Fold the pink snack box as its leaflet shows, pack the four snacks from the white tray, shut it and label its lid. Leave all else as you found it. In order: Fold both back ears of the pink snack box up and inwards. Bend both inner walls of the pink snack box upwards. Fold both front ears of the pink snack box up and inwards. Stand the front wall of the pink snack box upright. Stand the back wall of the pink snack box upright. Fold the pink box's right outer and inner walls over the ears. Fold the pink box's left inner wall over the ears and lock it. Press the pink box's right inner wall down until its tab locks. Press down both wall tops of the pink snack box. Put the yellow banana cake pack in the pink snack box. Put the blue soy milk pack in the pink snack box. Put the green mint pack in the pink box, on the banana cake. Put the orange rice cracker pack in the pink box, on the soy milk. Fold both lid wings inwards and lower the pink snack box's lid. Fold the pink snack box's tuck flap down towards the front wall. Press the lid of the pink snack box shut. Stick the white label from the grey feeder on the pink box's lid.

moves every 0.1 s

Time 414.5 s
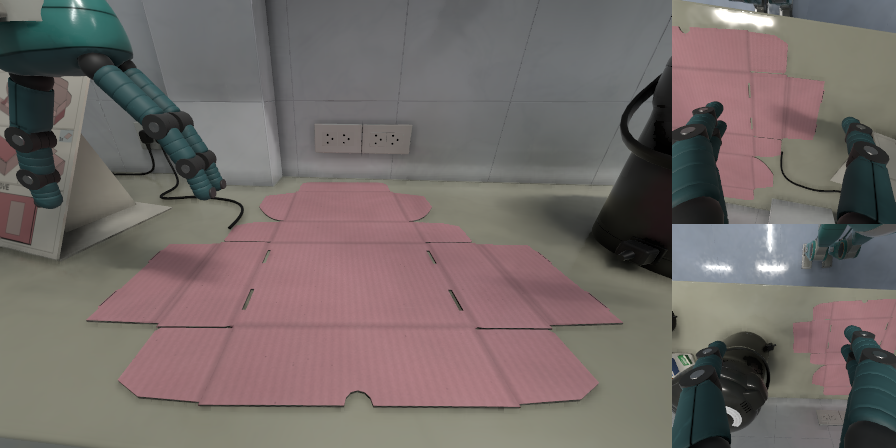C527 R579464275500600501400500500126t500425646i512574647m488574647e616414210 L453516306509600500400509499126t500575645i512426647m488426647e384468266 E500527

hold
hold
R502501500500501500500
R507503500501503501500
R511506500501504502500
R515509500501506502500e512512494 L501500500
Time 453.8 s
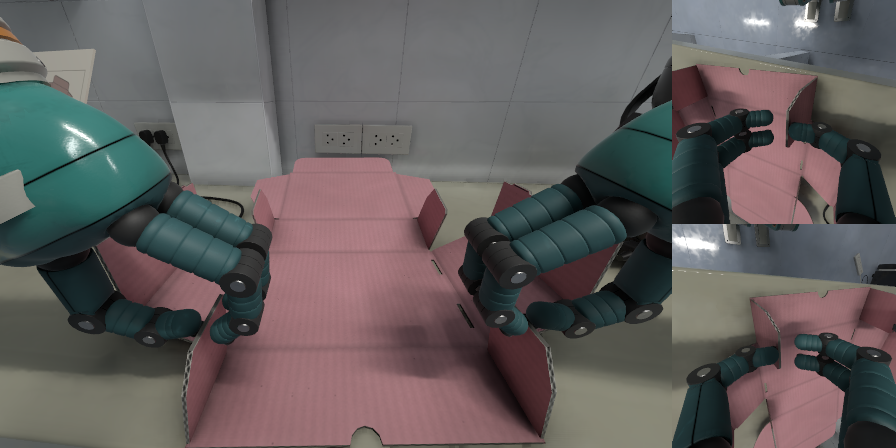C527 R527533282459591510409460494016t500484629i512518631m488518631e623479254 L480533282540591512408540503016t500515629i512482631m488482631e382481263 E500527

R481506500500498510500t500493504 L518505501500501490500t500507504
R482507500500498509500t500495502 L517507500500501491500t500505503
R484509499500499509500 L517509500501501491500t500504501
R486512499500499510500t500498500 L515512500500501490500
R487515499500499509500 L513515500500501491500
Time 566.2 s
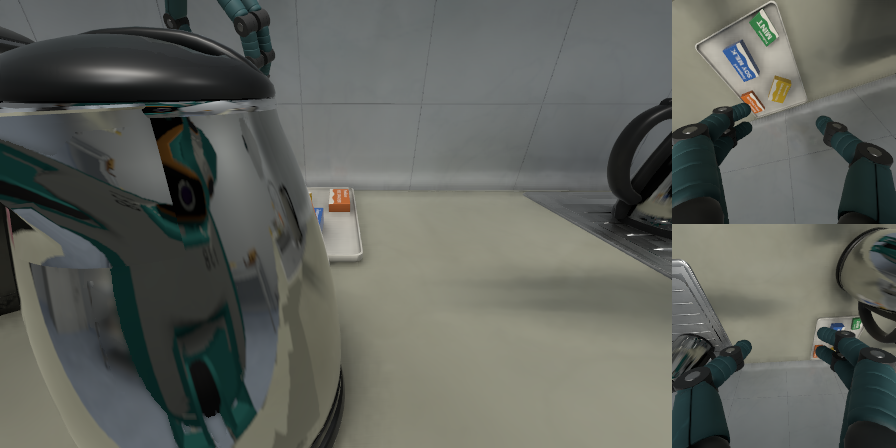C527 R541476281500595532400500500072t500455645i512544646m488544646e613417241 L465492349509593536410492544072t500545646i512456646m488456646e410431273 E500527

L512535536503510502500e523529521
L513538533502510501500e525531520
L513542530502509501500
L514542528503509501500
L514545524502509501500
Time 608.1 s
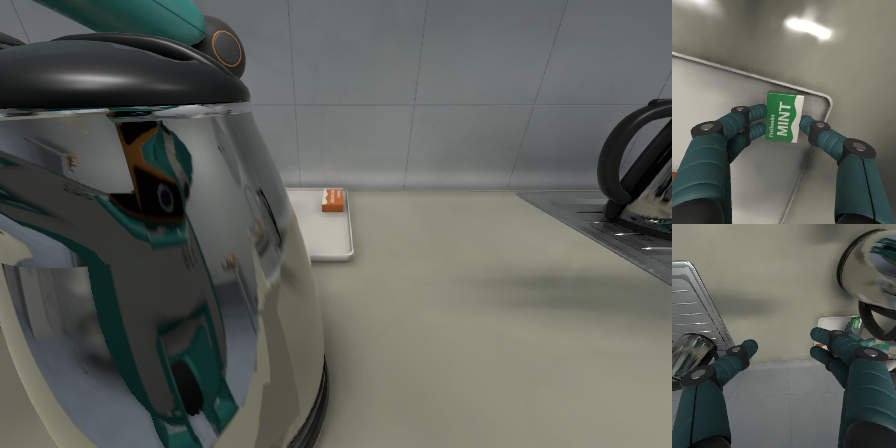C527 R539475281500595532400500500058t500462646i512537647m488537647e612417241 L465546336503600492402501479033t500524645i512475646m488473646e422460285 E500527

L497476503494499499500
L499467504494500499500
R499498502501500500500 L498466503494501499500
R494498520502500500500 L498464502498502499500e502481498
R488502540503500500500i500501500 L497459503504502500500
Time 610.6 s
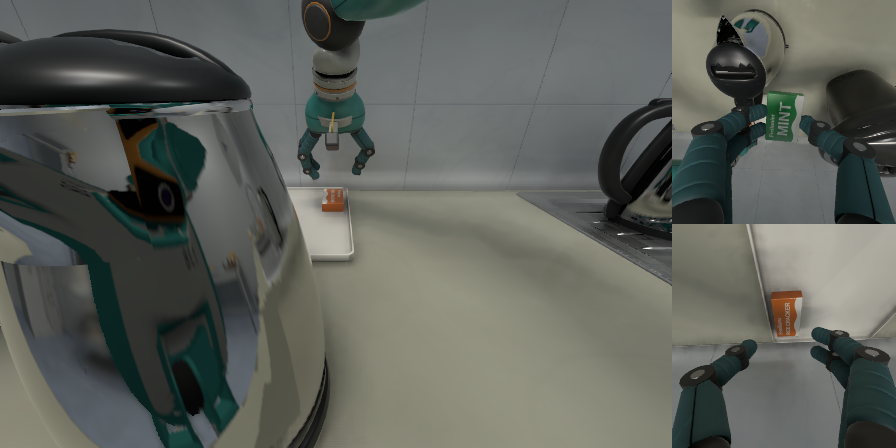C527 R496530368500587549400500500060t500461646i512538647m488538647e546462286 L458473282500594533400500500033t500525645i512475646m488474646e387414240 E500527

L501500500
R501500501
hold
hold
hold
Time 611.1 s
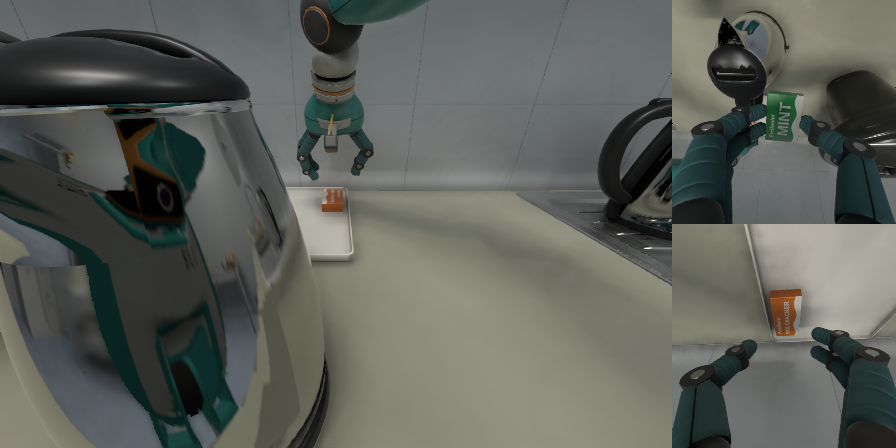C527 R496530368500587549400500500060t500461646i512538647m488538647e546462286 L458473282500595532400500500033t500525645i512475646m488474646e387414240 E500527

L500501501
L500502502
hold
hold
hold
R499510501 L500501500
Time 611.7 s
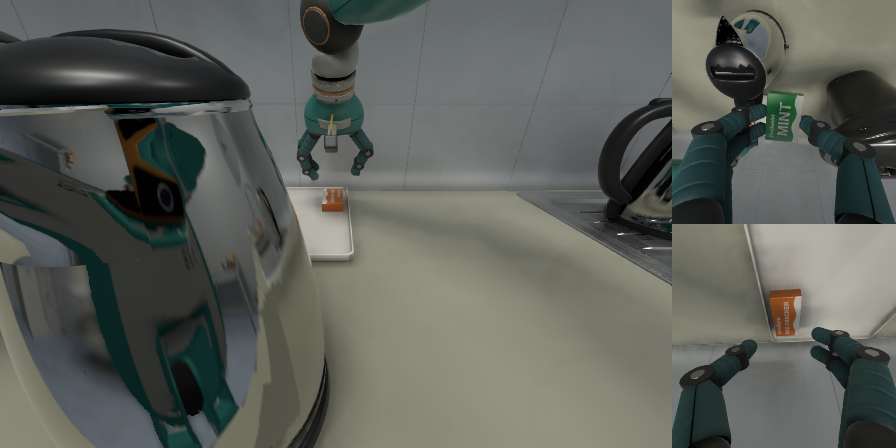C527 R496530368500587549400500500060t500461646i512538647m488538647e546462286 L458474282500595532400500500033t500525645i512475646m488474646e387414240 E500527

R498520502
R497525501
R497523501i500499500m500499500
R498523501
R498522501
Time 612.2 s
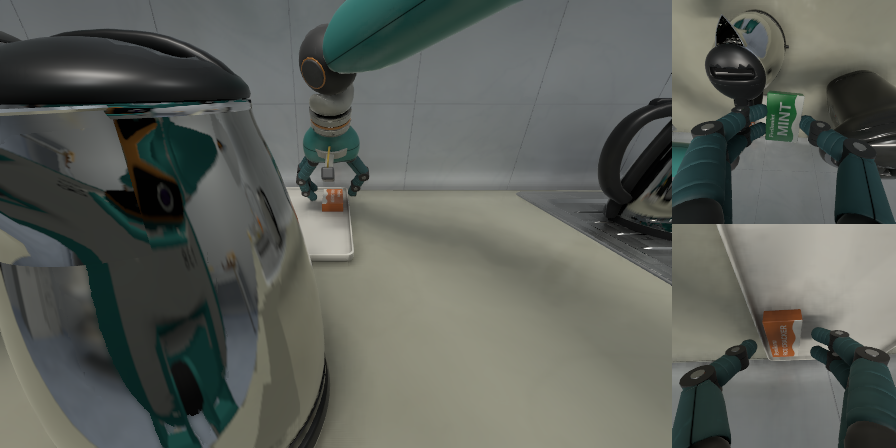C527 R495542369500587549400500500060t500461646i512538647m488538647e542471286 L458474282500595532400500500033t500525645i512475646m488474646e387414240 E500527

R498513501
R499504500
Rt500501500
hold
Ri500498501m500497500
R500504500t500505499i500496500m500496500
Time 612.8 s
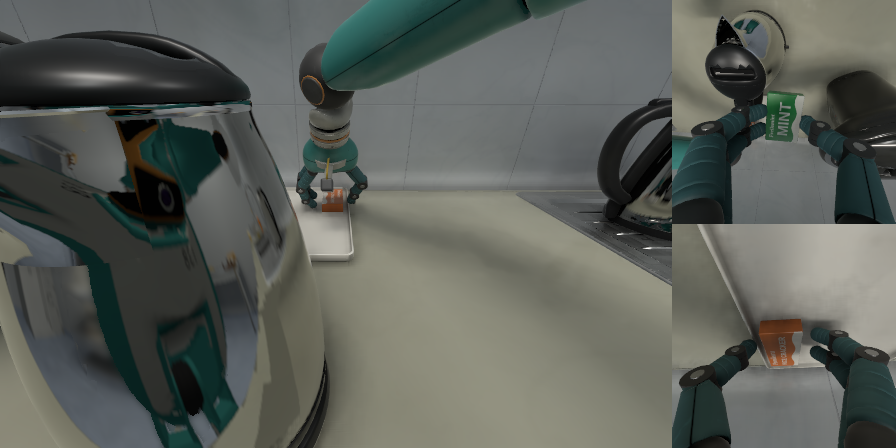C527 R494545370500587550400500500059t500461646i512537646m488537647e541474285 L458474282500595532400500500033t500525645i512475646m488474646e387414241 E500527

R499505500t500506499
R499506500t500507499i500495499m500496499
R499507500t500507499i500494500m500496499
Rt500508499i500494500m500496499
R499506500t500509499i500493500m500496500
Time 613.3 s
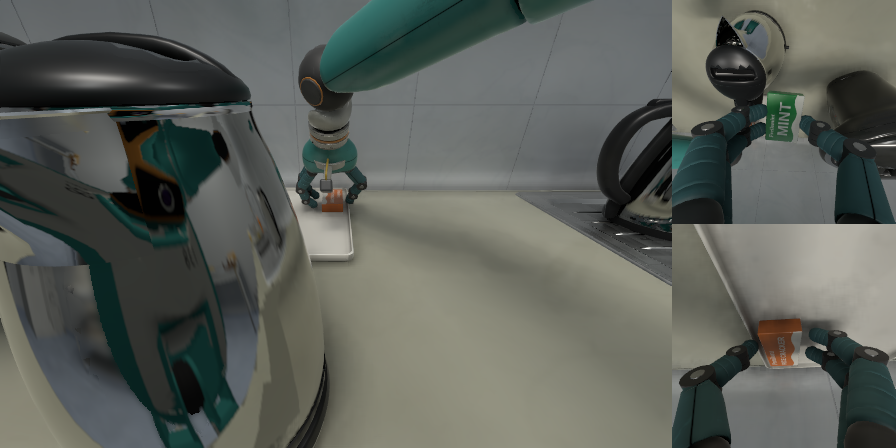C527 R494545370500587550400499500053t500463645i512535646m488531646e540474285 L458474282500595532400500500033t500525645i512475646m488474646e387414241 E500527

Rt500510499i500492500m500496500
Rt500510499i500491499m500495499 Li500508499m500510498
hold
Rt500510498i500493499m500496499
R497506499m500497500
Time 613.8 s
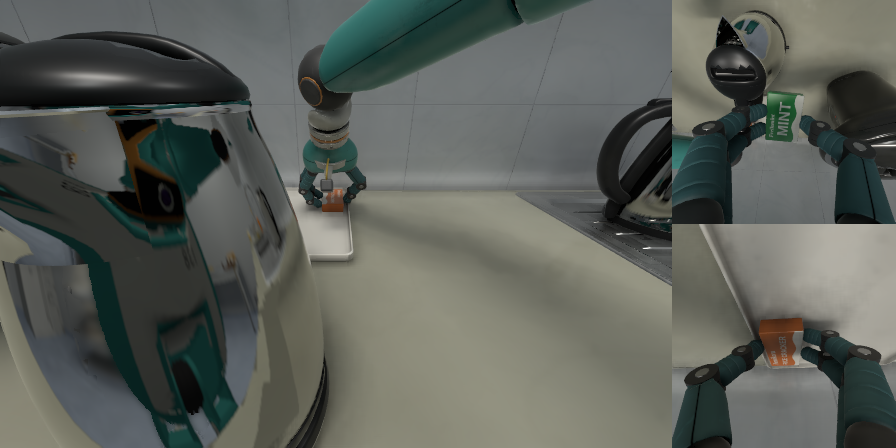C527 R494545370501587550400501500040t500470644i512527645m488526645e539475285 L458474282500595532400500500033t500525645i512475647m488474646e387414241 E500527

R496503498t500506499i500498500m500499500e498497499 L499499501
R496501497t500501501i500503501m500504501
R495500498t500497501i500506501m500507501
R495501499t500496501i500506501
R494501499i500504501m500504501
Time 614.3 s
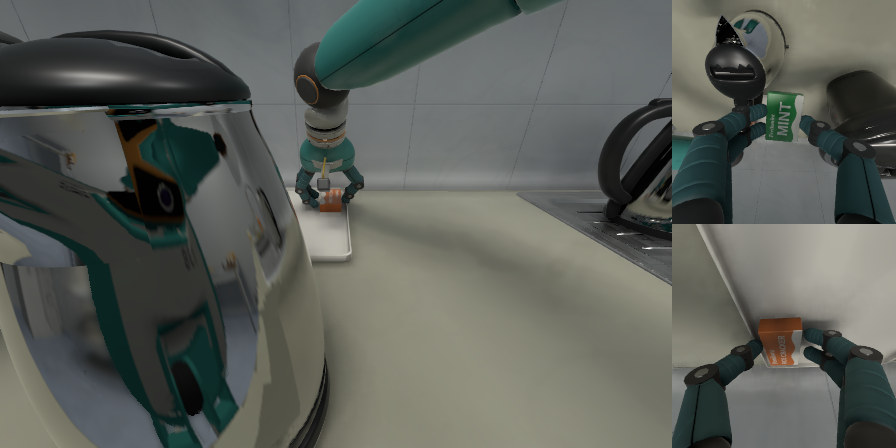C527 R493545370500587550400500500047t500467645i512531646m488531646e538473285 L458474282500595532400500500033t500525645i512475647m488474647e387414240 E500527

R495502499t500498501
R496504499t500500501
R497505499
Rt500504500i500498500m500498500
Rt500508498i500495499m500495499
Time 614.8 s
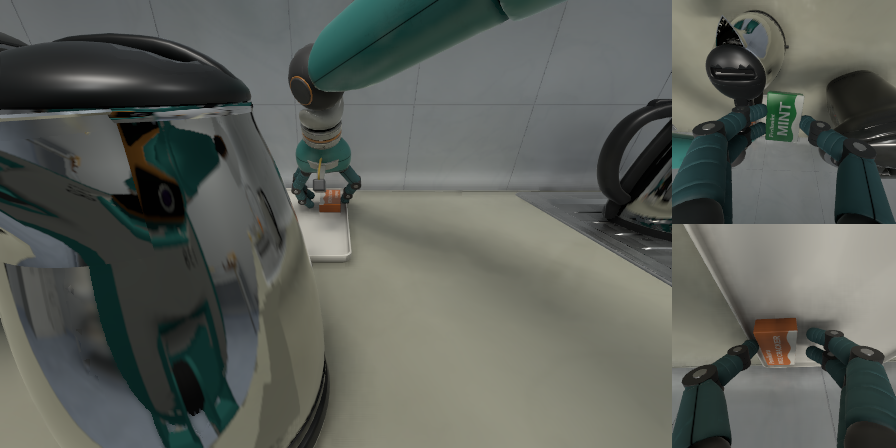C527 R492545370501587550400501500052t500463646i512532647m488532647e536474284 L458474282500595532400500500033t500525645i512475647m488474647e387414240 E500527

Rt500512498i500492499m500492499
hold
Rt500507499i500498500m500498500
R498502499t500502500i500502500m500502500 Li500509497m500510497
R498499499t500499500m500504500
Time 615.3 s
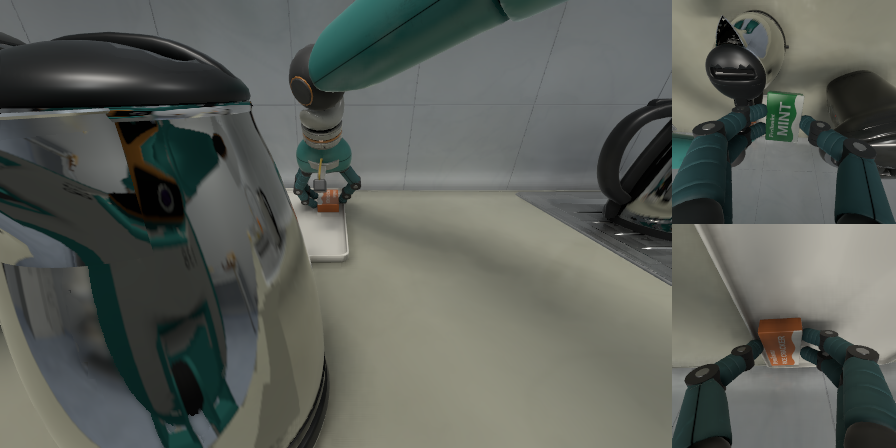C527 R492545370501587550400501500041t500469645i512527646m488526646e536474284 L458474282500595532400500500033t500525645i512475647m488474647e387414240 E500527

R496499499i500504500
R495500499500500501500t500497501i500504501m500504501
R495501500500500503500i500504501m500504501
R494502500500501506500i500504501m500504501
R496504500i500503500m500504500
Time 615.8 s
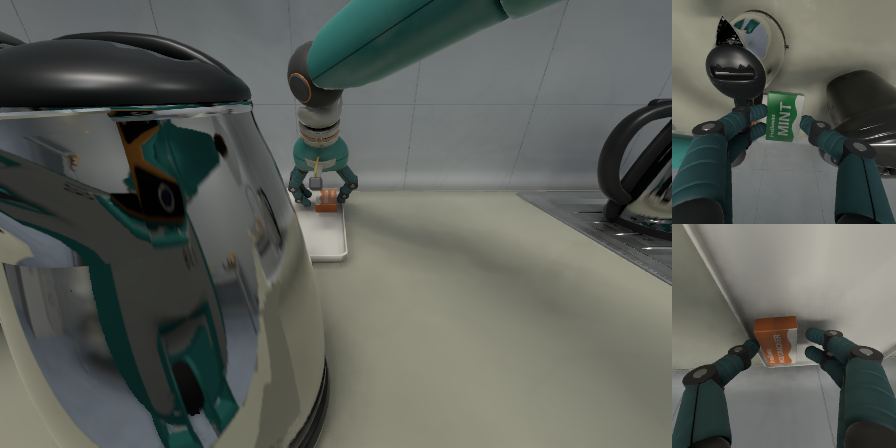C527 R490544370497587550400496501052t500463646i512532647m488532647e536474284 L458474282500595533400500500033t500525645i512475646m488474646e387414240 E500527

R497507500
R498509499
R498509499t500503499i500501500
hold
R498509499
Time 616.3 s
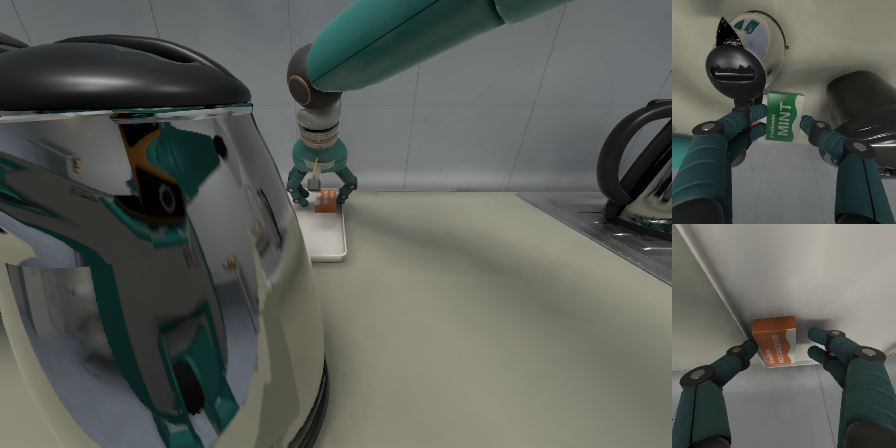C527 R489545370498586550400496501055t500463645i512534646m488535647e535475284 L458474282500595532400500500033t500525645i512475646m488474646e387414241 E500527

Rt500504500
hold
R498507499t500504501
R498503499
R499498499t500505501
R499493499
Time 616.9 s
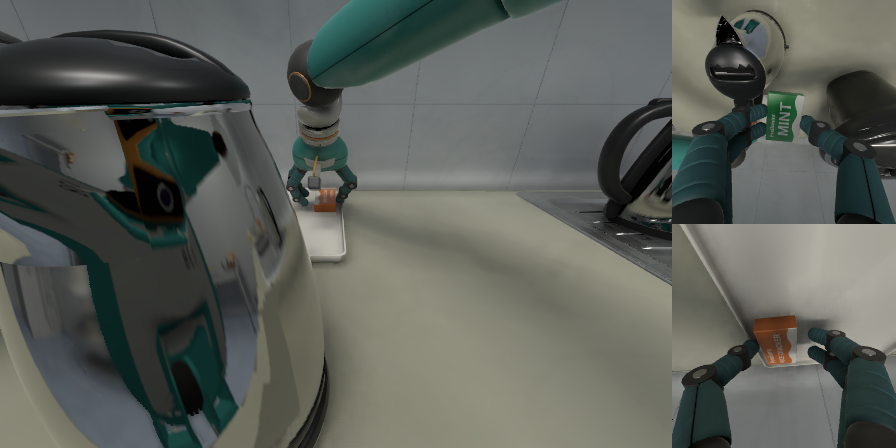C527 R489544369497587549400496501052t500465646i512534647m488535647e536474284 L458474282500595532400500500033t500525645i512475646m488474646e387414240 E500527

R499490500
R499492500502499498500
R498500499503498495500t500498500
R498505499t500497500
R500506500501499499500
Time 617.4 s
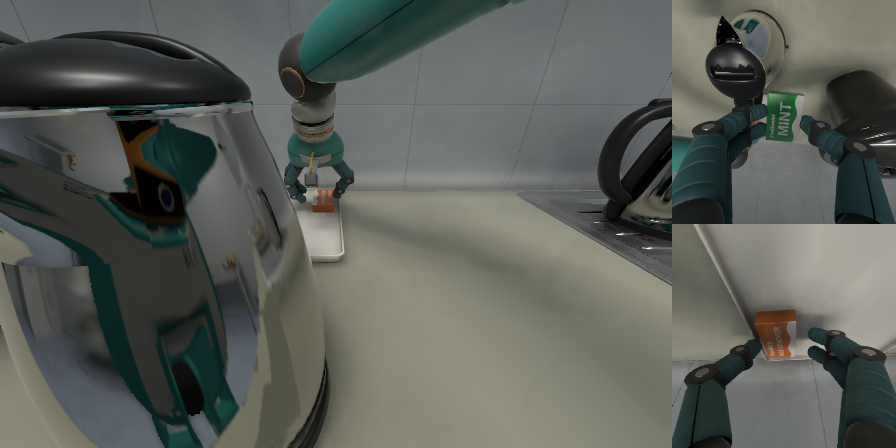C527 R488542369499585552400500499051t500466646i512534647m488535647e536472284 L458474282500595533400500500033t500525645i512475646m488474646e387414240 E500527

R501506500
R501507499
hold
R500502500
hold
hold
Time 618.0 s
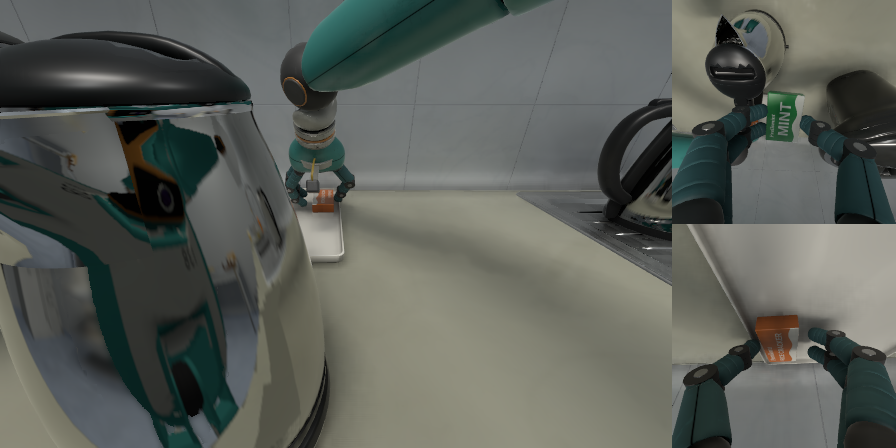C527 R489544369499585553400500498052t500465646i512534647m488535647e536474284 L458474282500595532400500500033t500525645i512475646m488474646e387414240 E500527

R498501499
R496501499
R496501499
R496501498
R495501498
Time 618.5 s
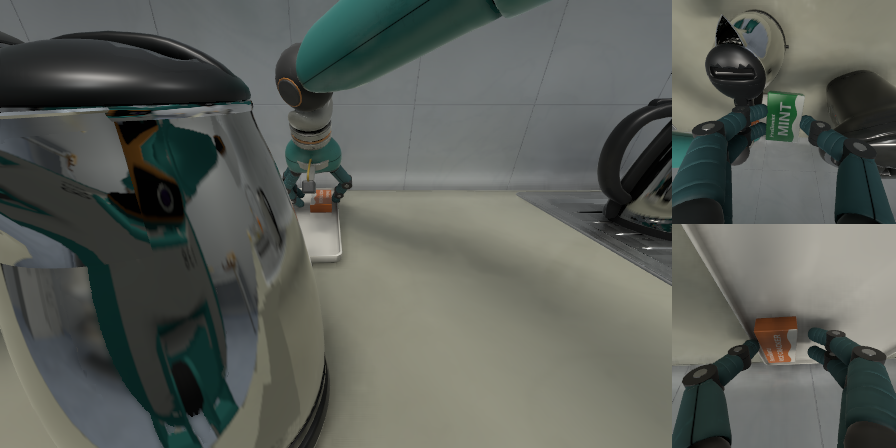C527 R487544369499585553400500498054t500464646i512534647m488535647e535474284 L458474282500595532400500500033t500525645i512475646m488474646e387414240 E500527

R495501498t500501499
R496501498
R496501499
hold
hold
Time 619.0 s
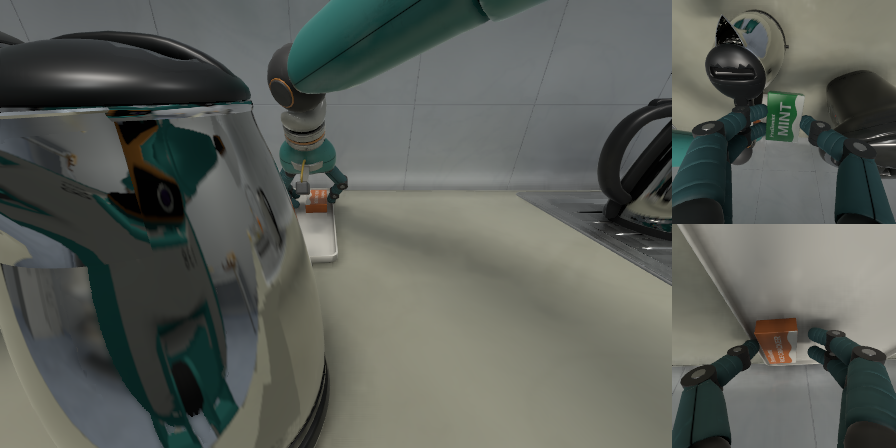C527 R485544368499585553400500498053t500464645i512534647m488535647e533475283 L458474282500595532400500500033t500525645i512475646m488474646e387414240 E500527

R500501499t500502500
hold
hold
R502500500t500501500i500499500m500499500
R504500500499499500500t500504500i500497500m500497500
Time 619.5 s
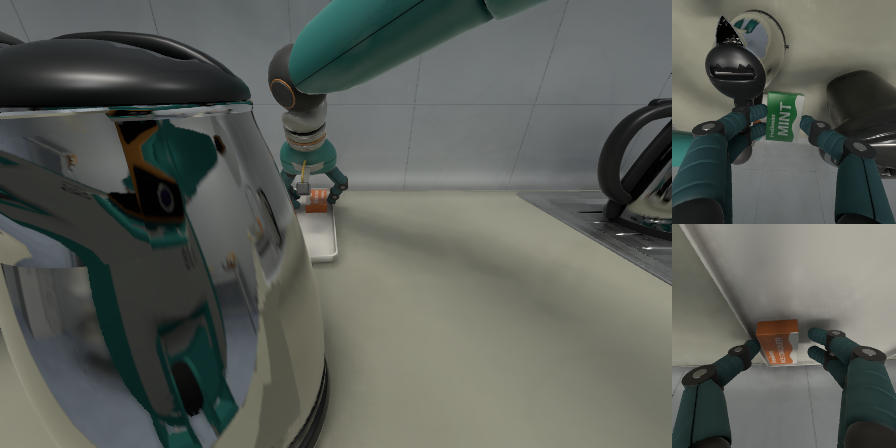C527 R486544368499585552400500498052t500465645i512534647m488534647e534474283 L458474282500595532400500500033t500525645i512475646m488474646e387414240 E500527

R505499501499498500500t500508499i500493499m500493499
R505500501499498500500t500513497i500490498m500489498
R503502500499499500500t500499500i500501500m500501500
R501504500t500495501m500504501
R500505500499500500500t500493502i500505501
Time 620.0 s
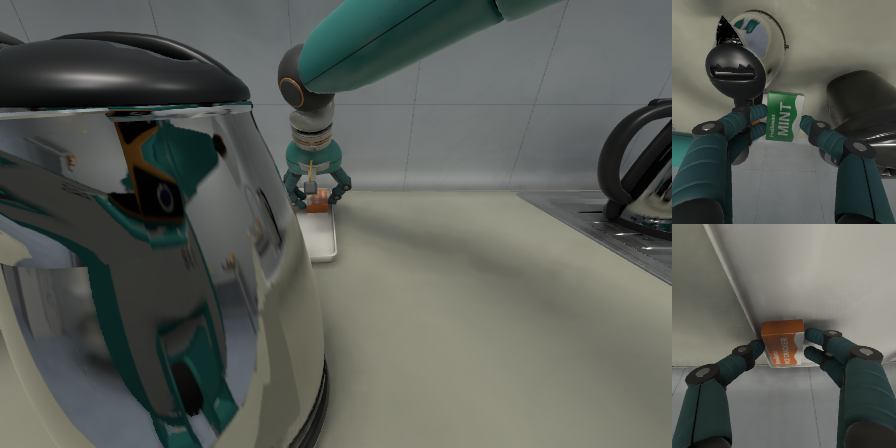C527 R487545368498586551400500496045t500469645i512531646m488531647e536474284 L458474282500595532400500500033t500525645i512475646m488474646e387414240 E500527

R500504500t500495501
R501505499t500495501
R501505500t500495501
hold
Rt500496501
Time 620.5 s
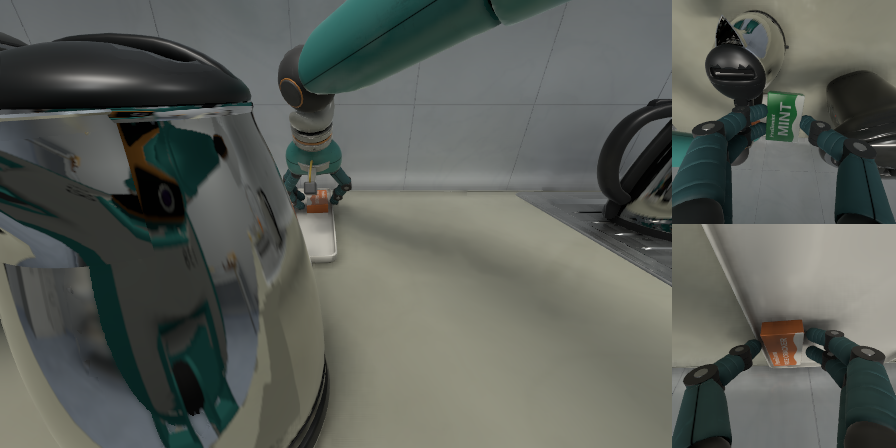C527 R487545368498586551400500496050t500465646i512532646m488532647e535475284 L458474282500595532400500500033t500525645i512475646m488474646e387414241 E500527

R501504500499500499500
R501504500499499497500
R500503499500498495500t500503500i500499501m500498500
R500502499500498494500t500508498i500496500m500495499
R501502499500499494500t500509498i500495500m500494499
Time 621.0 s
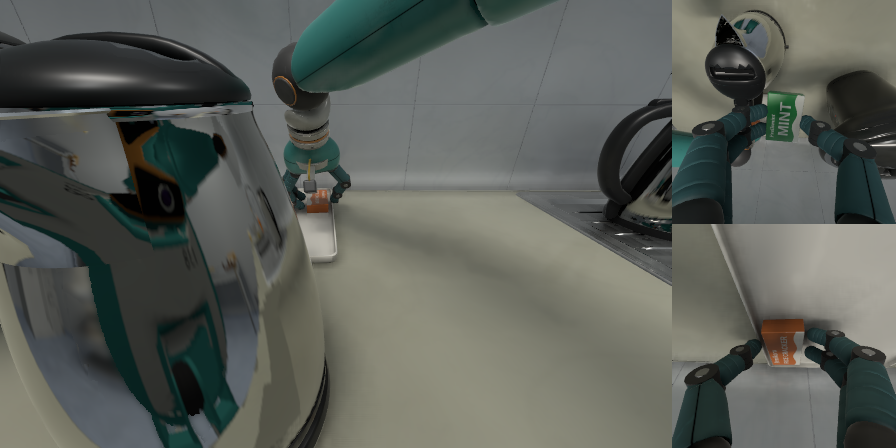C527 R487544368501586550400505494046t500468645i512533646m488530646e533475283 L458474282500595532400500500033t500525645i512475646m488474646e387414240 E500527

R501503499500499496500t500501500i500499501m500501500
R502503499t500497501
Rt500496501i500501501
Ri500501501
hold
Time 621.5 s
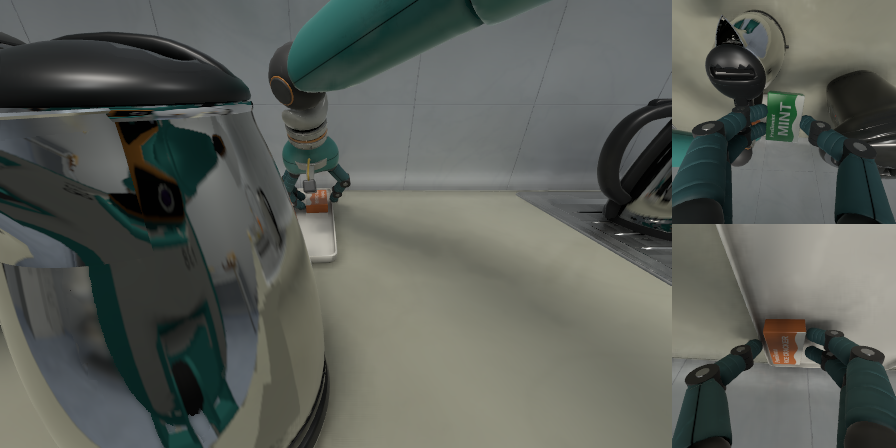C527 R487544368502586551400507493048t500467646i512532646m488532647e532475283 L458474282500595532400500500033t500525645i512475646m488474646e387414240 E500527

R501503500500500501500m500501500
R502502500500500503500
R502502500499500503500
R501501500499500503500
R501501500500500502500
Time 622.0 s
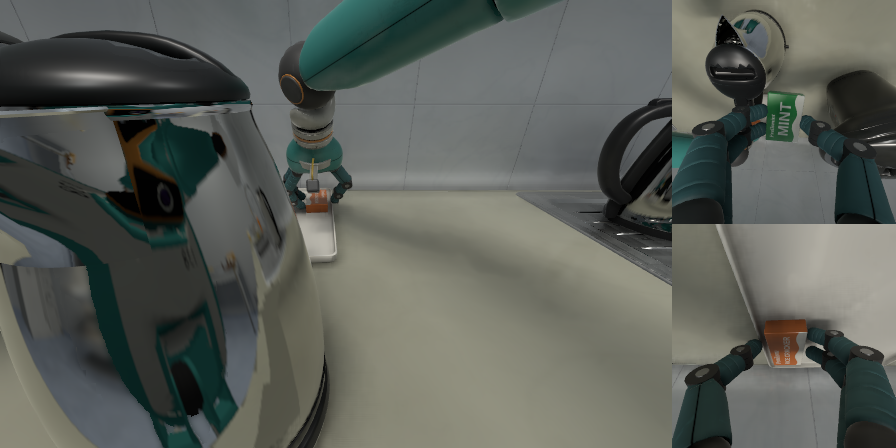C527 R487544368498587550400501493048t500467646i512533647m488532647e536474284 L458474282500595532400500500033t500525645i512475646m488474646e387414240 E500527

hold
hold
Rt500504500i500495500m500496500
Rt500512500i500488500m500488500
Rt500504499i500497499m500497499
Rt500509497i500493498m500493498
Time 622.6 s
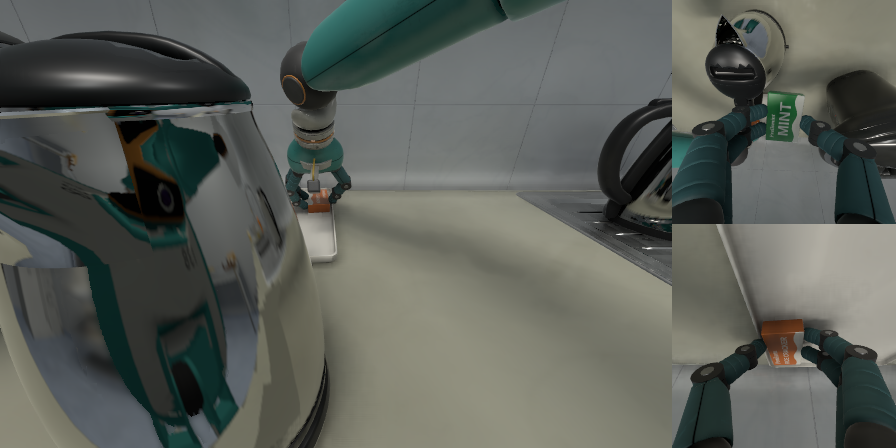C527 R488544368498586550400501493038t500472646i512528647m488527647e537474284 L458474282500595532400500500033t500525645i512475646m488474646e387414240 E500527

Rt500509497i500493498m500495498
hold
Ri500492498m500495499
hold
hold
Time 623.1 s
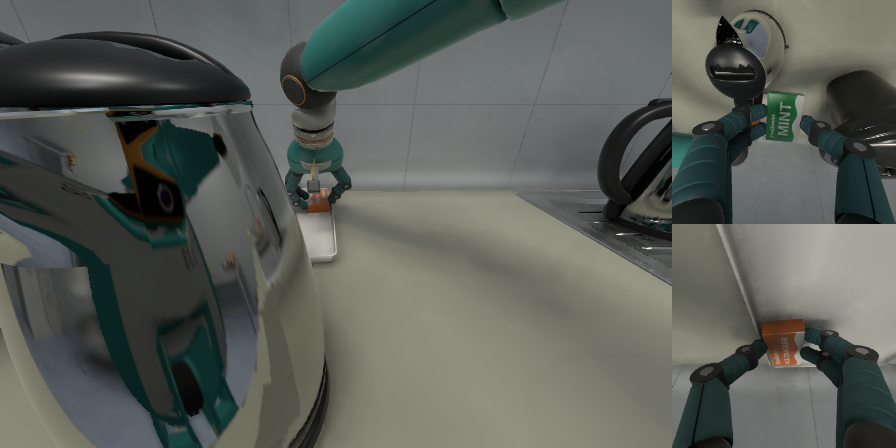C527 R488544368498586550400501493036t500473645i512528646m488526646e537474284 L458474282500595532400500500033t500525645i512475646m488474646e387414240 E500527

R500494499e502491501
R500488498e505486502
R500484498e506486502
R500485497t500508498i500491498m500497500e506487502
R500485498e506487501
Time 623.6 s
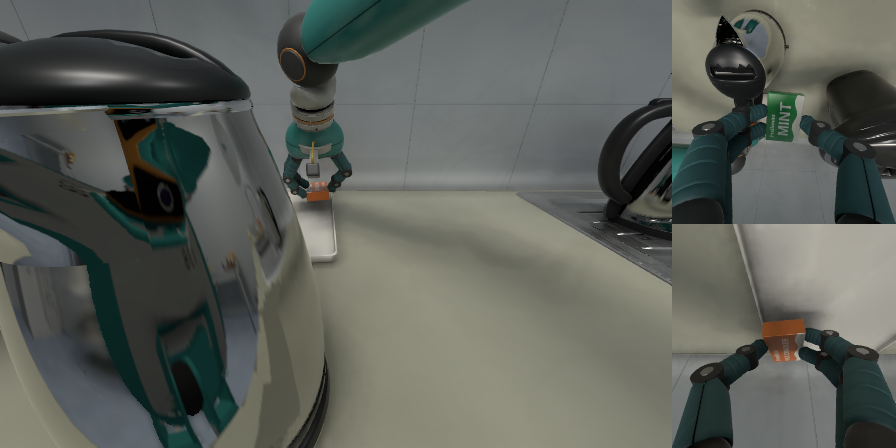C527 R488537367498586551400501493035t500474645i512528646m488524646e539468285 L458474282500595532400500500033t500525645i512475646m488474646e387414240 E500527

R500487497e505489501
R500492498e503494500
R500497500
hold
hold
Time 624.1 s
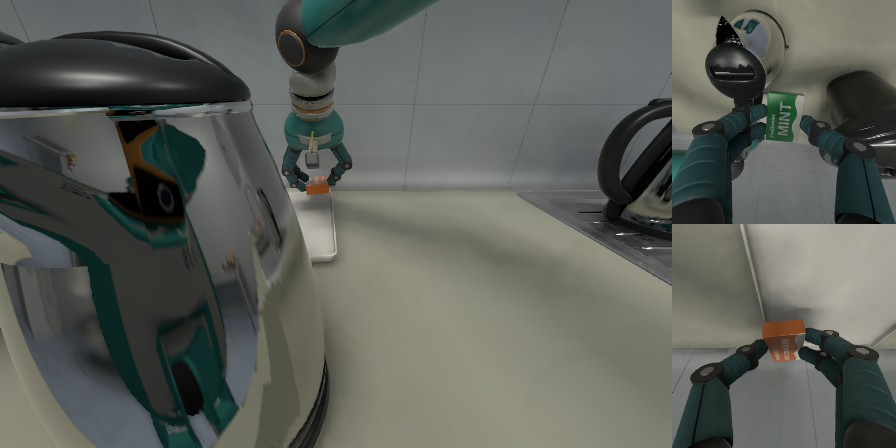C527 R488535367498586550400501493035t500474645i512528646m488524646e540465285 L458474282500595532400500500033t500525645i512475646m488474646e387414240 E500527

R513497491501500501500
R527493481502501501500
R536492476502502502500t500509498i500490498
R538495472502502502500t500510497i500489497m500496499e547470497
R539496469502502501500t500511497i500488497m500495499e545472493
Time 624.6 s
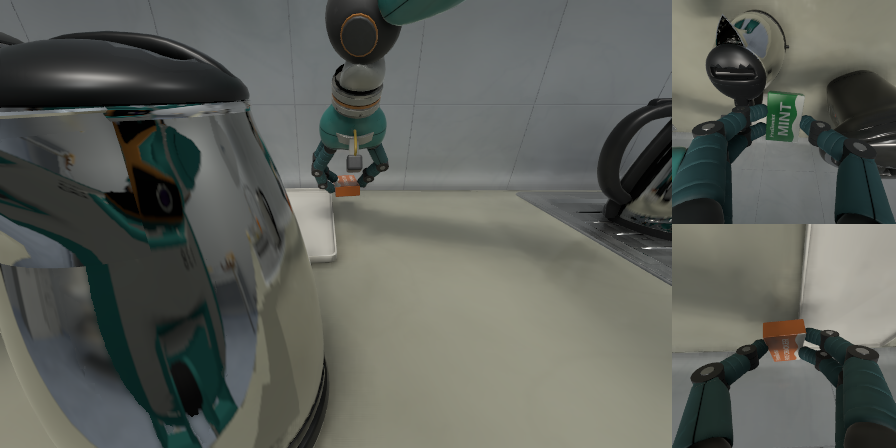C527 R504531355497584554400499495034t500474645i512528647m488524646e560453286 L458474282500595532400500500033t500525645i512475646m488474646e387414240 E500527

R538498467502502501500t500512497i500487497m500494499e543477491
R538502466502502501500i500486497
R535505465502502502500
R533508463502503501500
R529513462502503501500t500510498i500488497m500495499
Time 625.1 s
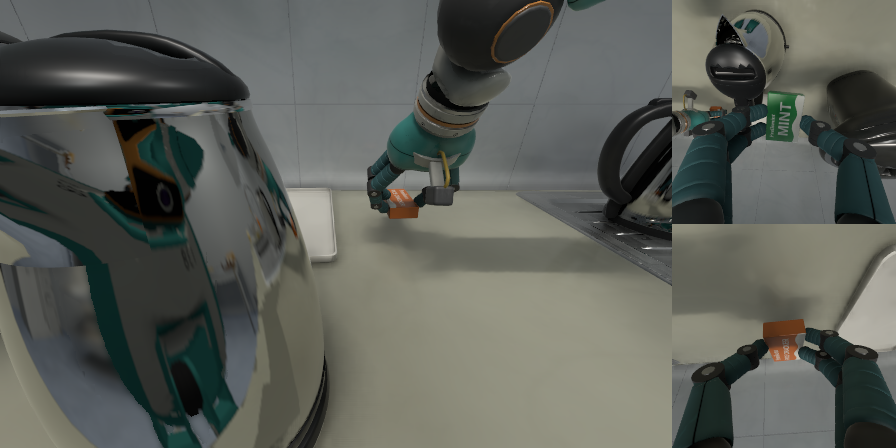C527 R523533336497581559400497500034t500474645i512528647m488524646e582445280 L458474282500595532400500500033t500525645i512475646m488474646e387414240 E500527

R525518461503502501500t500508498i500489497m500496499
R521523461503502501500m500497499e521514494
R514519470
R505509486i500490497
R501503497500500500500
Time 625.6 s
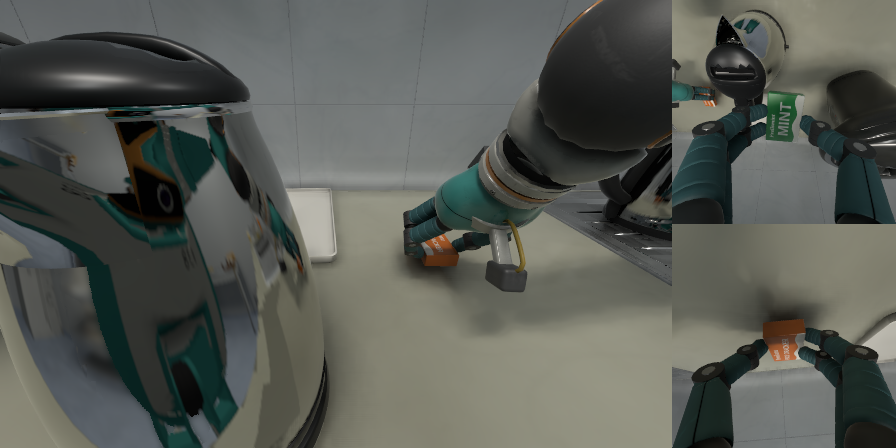C527 R531542322497578562400495502034t500474645i512528647m488524646e592451277 L458474282500595532400500500033t500525645i512475646m488474646e387414240 E500527

R500501500500500500500
R500500500
R500502500
R500506500
R500509500
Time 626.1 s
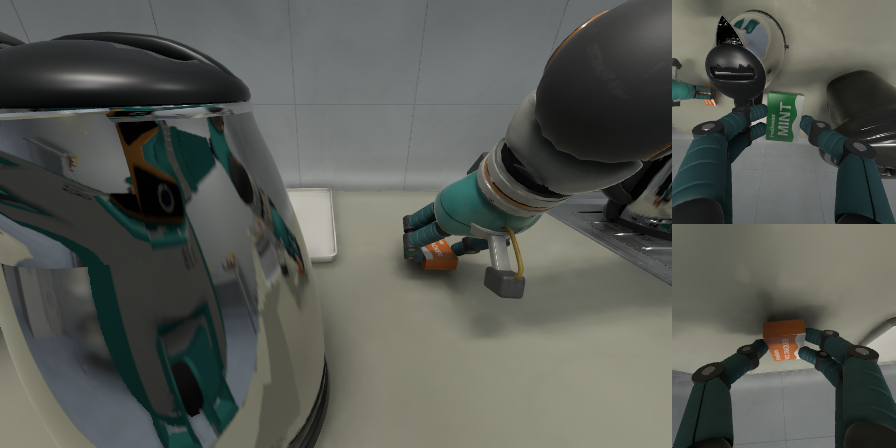C527 R531543322497579562400495502034t500474645i512528647m488524646e592452278 L458474282500595532400500500033t500525645i512475646m488474646e387414240 E500527

R500509500
R500507500t500504499i500495499m500498500
Rt500499500i500499500m500499500
Rt500498500i500501500m500502500
Rt500497500i500503500m500503500
Rt500497500i500504500m500505500
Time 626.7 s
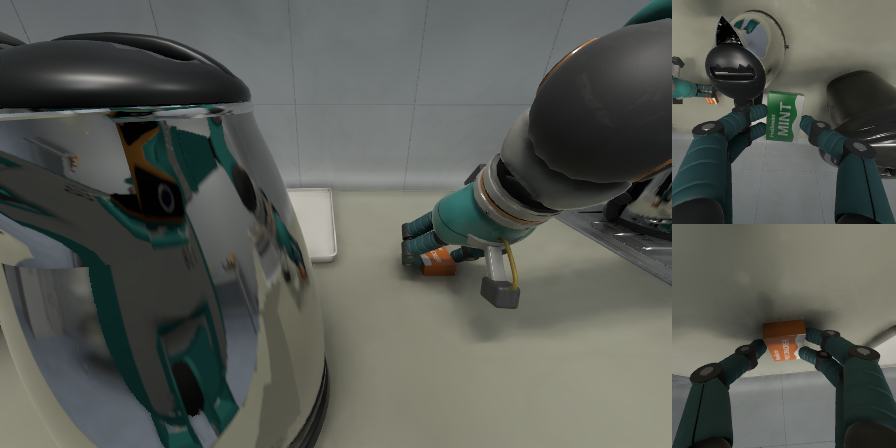C527 R531546322497578562400495502037t500472645i512529647m488524646e592454278 L458474282500595532400500500033t500525645i512475646m488474646e387414240 E500527

R500501500t500492500i500508500m500511500
Rt500490500i500509500m500516500
Rt500491500i500506500m500516500
Ri500504500m500509500
Rm500501501
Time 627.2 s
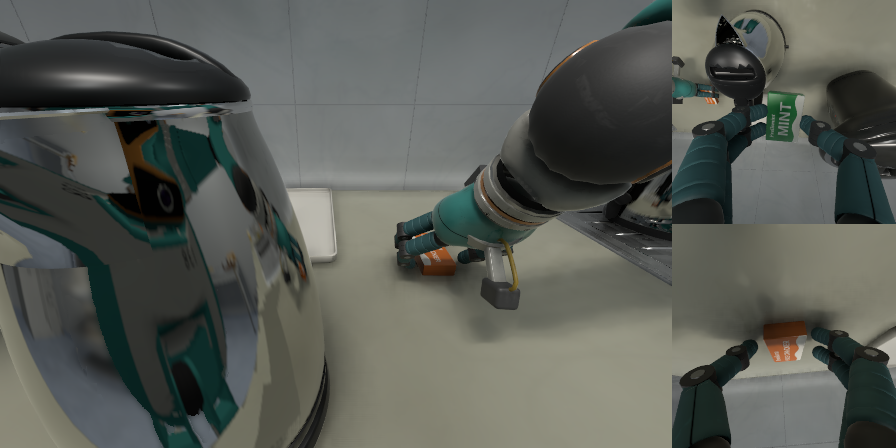C527 R531546322497579562400495502061t500461645i512538647m488541646e592454278 L458474282500595532400500500033t500525645i512475646m488474646e387414240 E500527

Ri500502500
Rm500497500
Ri500501500m500498500
Ri500499500
Ri500499500
R500499503495500499500
R500496508486499498500
R500494511480499497500
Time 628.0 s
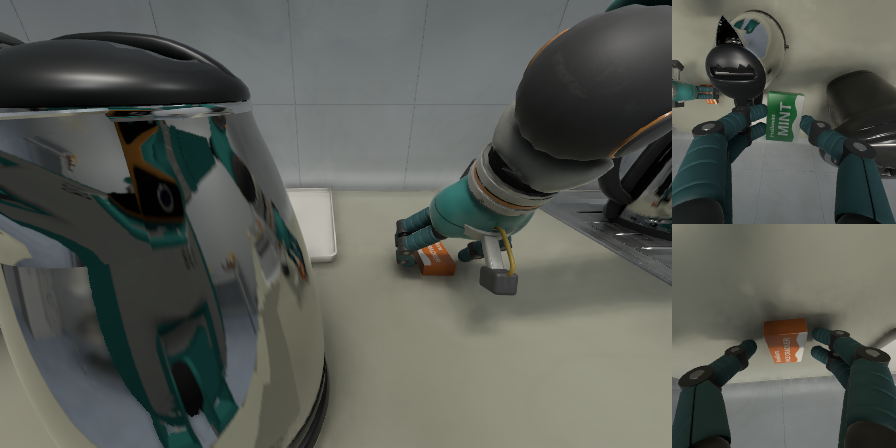C527 R531546323498582557400496502061t500461645i512539647m488538647e591451278 L458474282500595532400500500033t500525645i512475646m488474646e387414240 E500527

R500493512478499497500
R500496512477499498500
R500503512477500500500
R499506509482500501500
R499506503
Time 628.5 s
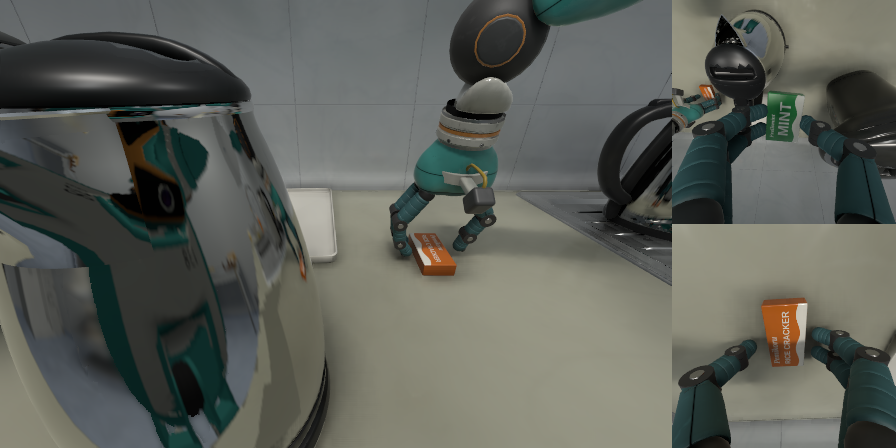C527 R531545328500599517400500501061t500461645i512538647m488538647e583449281 L458474282500595532400500500033t500525645i512475646m488474646e387414240 E500527

R500503500
hold
hold
hold
hold
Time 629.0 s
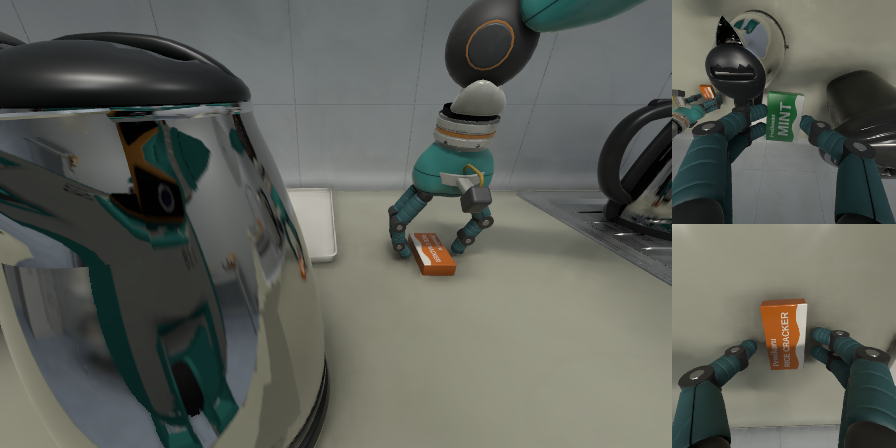C527 R531546328500599516400500501061t500461645i512538647m488538647e583450281 L458474282500595532400500500033t500525645i512475646m488474646e387414240 E500527

R500502499t500501500i500499500m500499500
R500502498t500505500i500496500m500496500
R500502498t500503500i500497500m500497500
Rt500511500i500489500m500489500
Rt500512500i500488500m500488500
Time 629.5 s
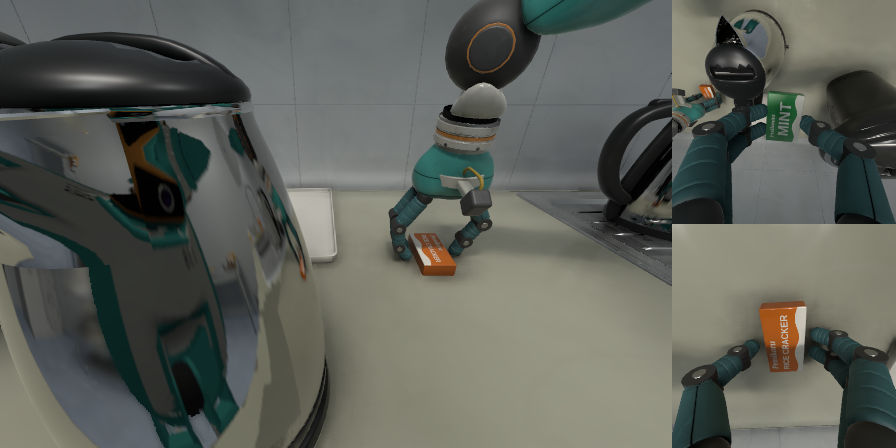C527 R531547328500599516400500501053t500465645i512536647m488534647e583450281 L458474282500595532400500500033t500525645i512475646m488474646e387414240 E500527

Rt500512500i500488500m500488500
Rt500505500i500488500m500495500
Rt500503499i500499499m500497499
Rt500508498i500496499m500493498
Rt500513496i500493498m500489497
Rt500513496i500492498m500489497
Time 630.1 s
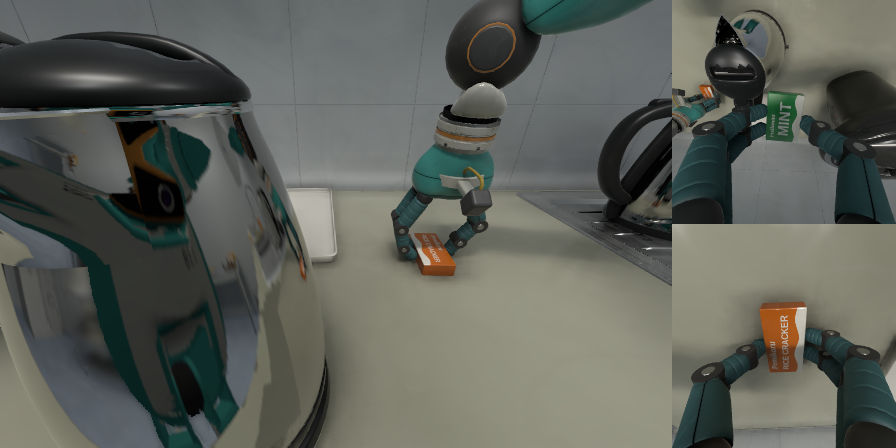C527 R531547328500599516400500501037t500473646i512529647m488528647e583450281 L458474282500595532400500500033t500525645i512475646m488474646e387414240 E500527

Rt500514496i500490498m500487497
hold
Rt500513496
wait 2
R500487500
R500471500e503481494
R500456498501500500500e506471489
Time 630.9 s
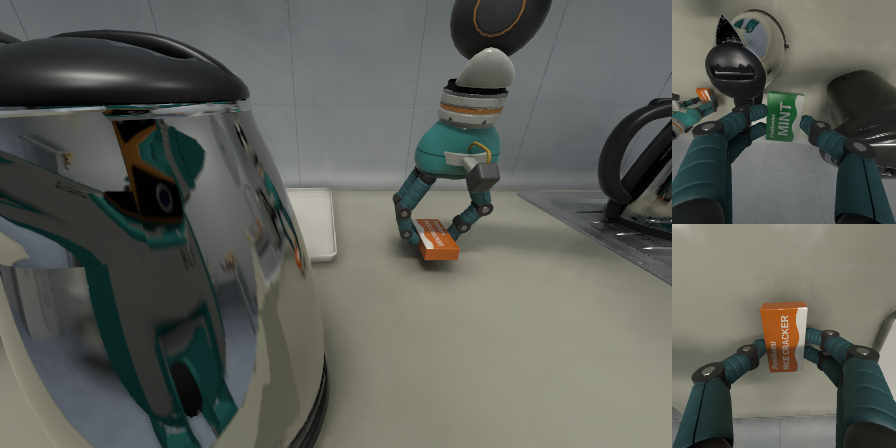C527 R531538328500599516400500501036t500474645i512528646m488528647e584446280 L458474282500595532400500500033t500525645i512475646m488474646e387414240 E500527

R501450493502500500500e510469485
R502448487503500500500e514468482
R503450482503500500500e516469479
R504452478503500500500e517471477
R505454474502499500500e517473475
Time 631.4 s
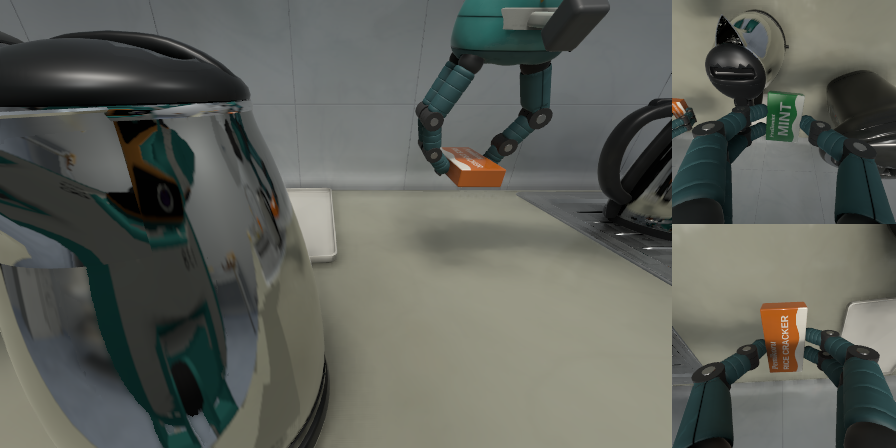C527 R533511318500598522400500500036t500474645i512528646m488527647e592429269 L458474282500595532400500500033t500525645i512475646m488474646e387414240 E500527

R506457470502500500500e518476473
R506458467503500500500e519478471
R507461464503500500500e519481470
R507463463502500500500e519483469
R507464461502500500500e518486468
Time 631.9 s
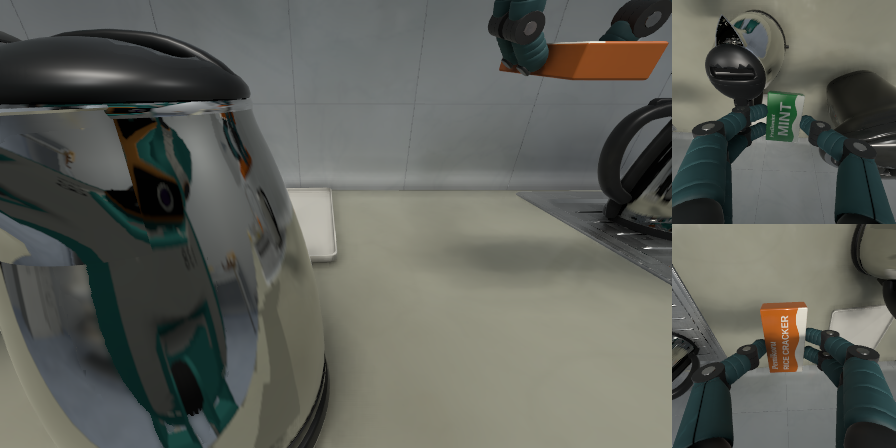C527 R537491301500596527400500500036t500474645i512528646m488527647e603417253 L458474282500595532400500500033t500525645i512475646m488474646e387414240 E500527

R507465460502500500500e518489467
R508467459503500500500e518491467
R508471461502500500500e516495470
R505482476
R501494492500500500500
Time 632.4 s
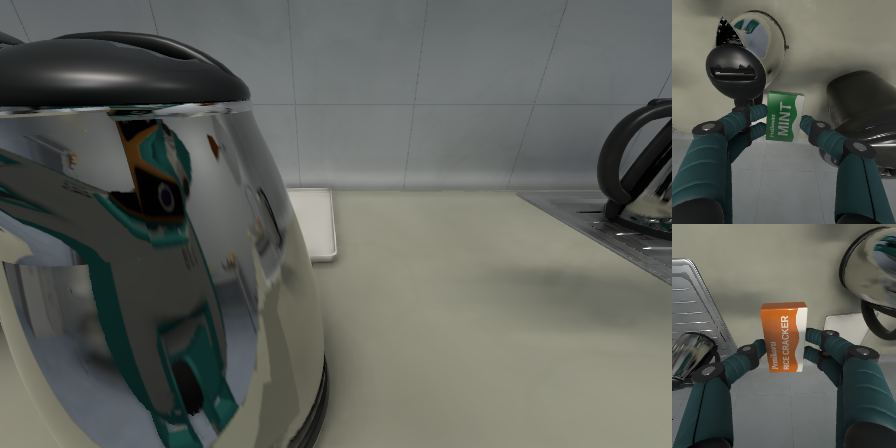C527 R541475282500595532400500500036t500474645i512528646m488527647e611413237 L458474282500595532400500500033t500525645i512475646m488474646e387414241 E500527

hold
hold
R500500501
hold
R500501501
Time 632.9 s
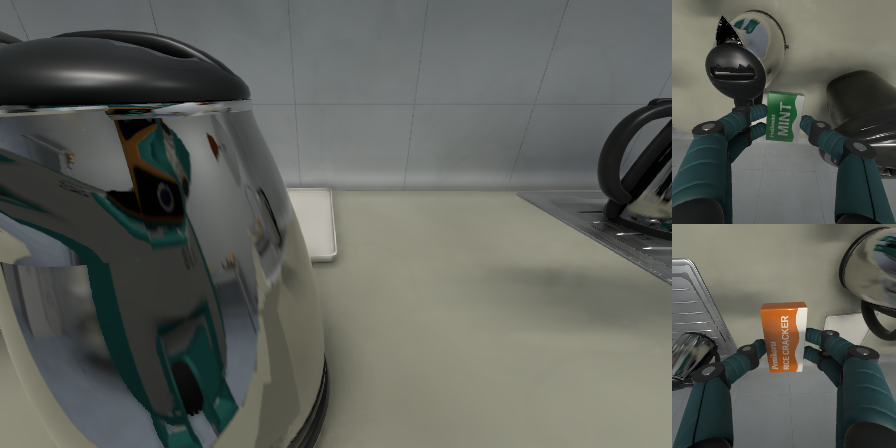C527 R541475282500595532400500500036t500474645i512528646m488527647e611413237 L458474282500595532400500500033t500525645i512475646m488474646e387414240 E500527

R500502502
R500502502
hold
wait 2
B500502500
B499505500
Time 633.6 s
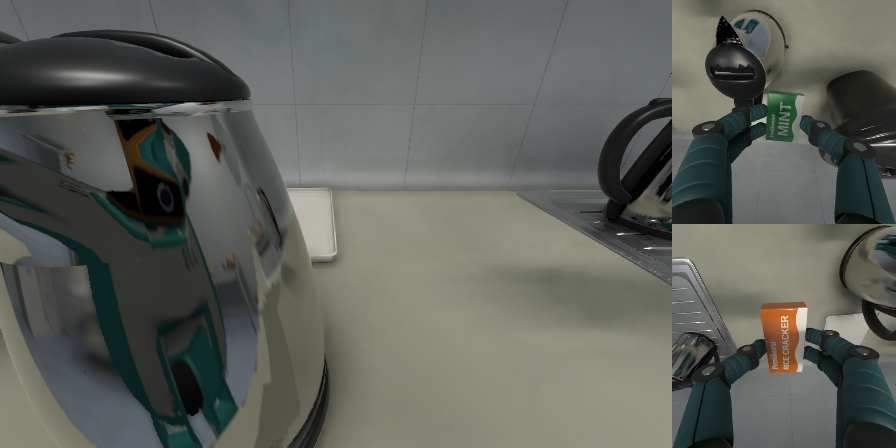C527 R541476282500595532400500500036t500474645i512528646m488527647e611413237 L458474282500595532400500500033t500525645i512475646m488474646e387414240 E500527

B497509500
B496514500
B496518500
B495521501
B494524501
